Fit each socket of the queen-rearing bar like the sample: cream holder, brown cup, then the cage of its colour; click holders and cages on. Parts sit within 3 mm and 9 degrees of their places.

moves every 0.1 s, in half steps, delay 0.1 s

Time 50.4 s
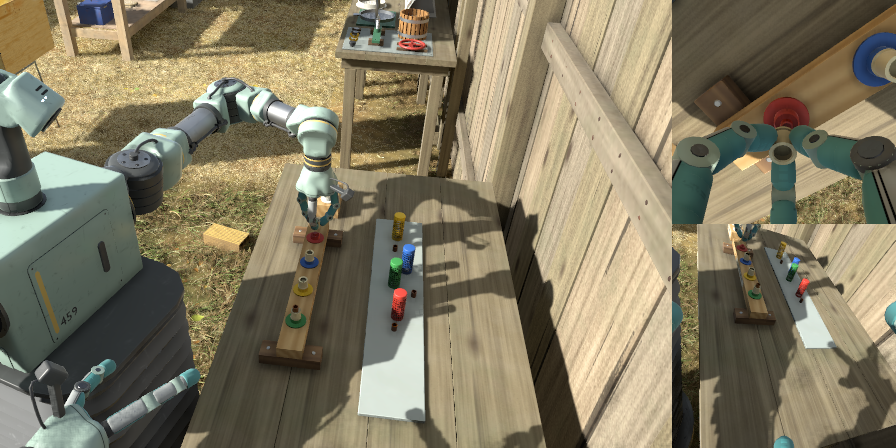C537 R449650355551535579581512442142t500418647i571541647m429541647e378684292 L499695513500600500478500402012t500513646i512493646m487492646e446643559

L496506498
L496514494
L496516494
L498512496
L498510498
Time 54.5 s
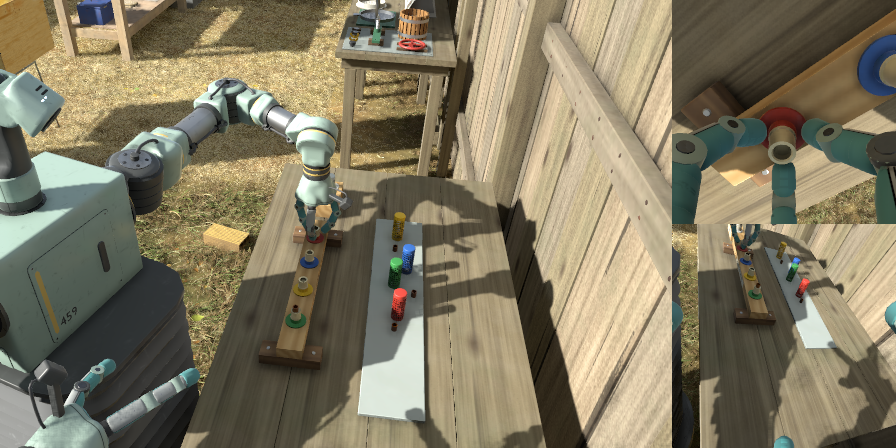C537 R449650355551535579581512442142t500418647i571541647m429541647e378684292 L499700512500600500478500402029t500523646i519489647m481489647e446643559

L534450502t500495498i493504497m507504497
L570462503t500498500i498502500m502501500
L603480505t500495498i492505496m507504496
L621490505t500488494i484509491m515509491
L625496505t500498500i497502499m503502499
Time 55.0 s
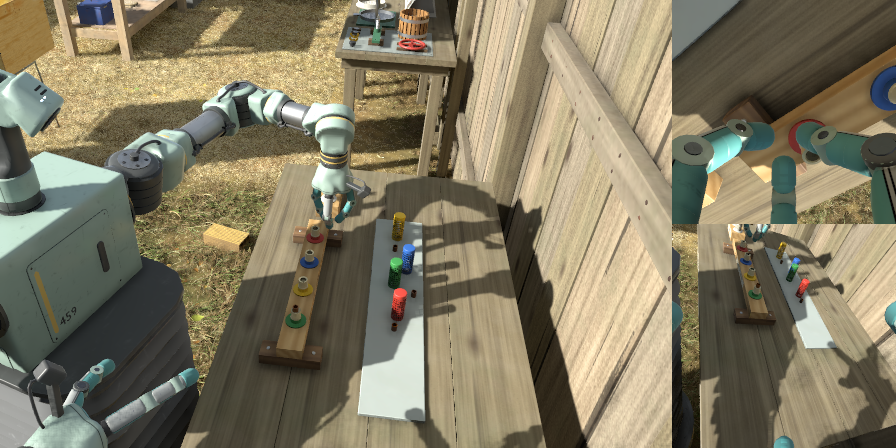C537 R449650355551535579581512442142t500418647i571541647m429541647e378684292 L510693513500600500478500402014t500517645i512493644m487493644e453643556

L625498507t500505503i508495504m493496504
L623502507e592510435
L621512507i506496503e589506431
L611536506
L595558505
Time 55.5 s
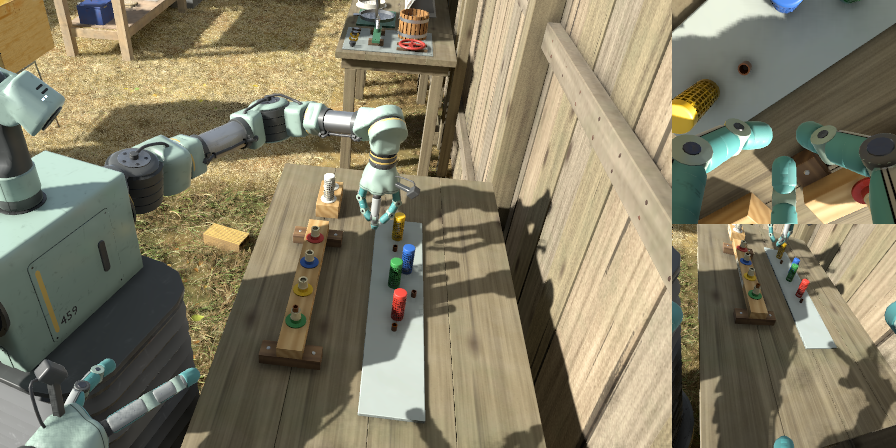C537 R449650355551535579581512442142t500418647i571541647m429541647e378683292 L536694515499600499478499402021t500519646i516491646m484491646e471646545

L564570503
L536568503
L512548501
hold
hold
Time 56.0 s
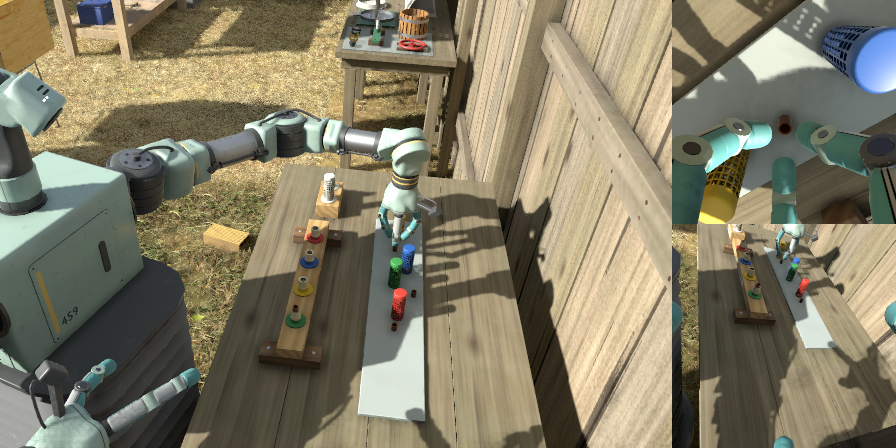C537 R449650355551535579581512442142t500418647i571541647m429541647e378683292 L548707516500600500478500402022t500519647i516491647m484491646e480651536

hold
hold
L498506500
L498516500
L496524500
L496526500t500496500i496502500m503502500
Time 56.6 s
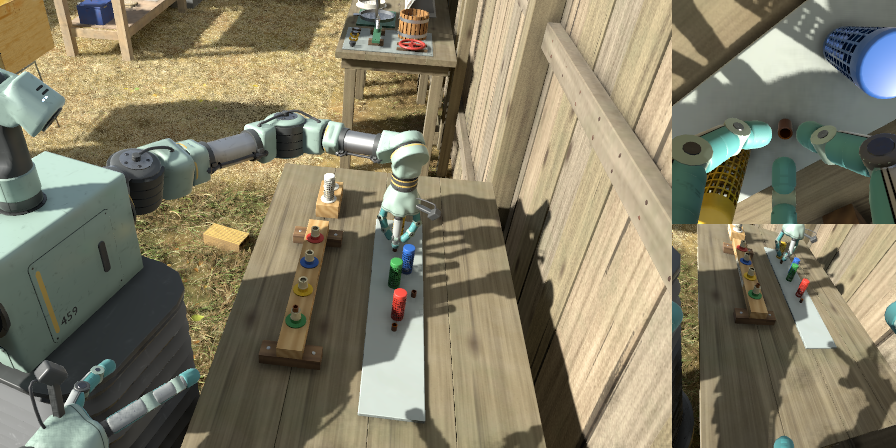C537 R449650355551535579581512442142t500418647i571541647m429541647e378683292 L548709515500600500478500402022t500519647i516491647m484491646e480652536

L498520500502500500500t500495500i495503500m504502500
L498514500t500495500m504502500
Lt500495500i495503500m504502500
Lt500495500i495503500m504502500
Lt500495500i495503500m504502500
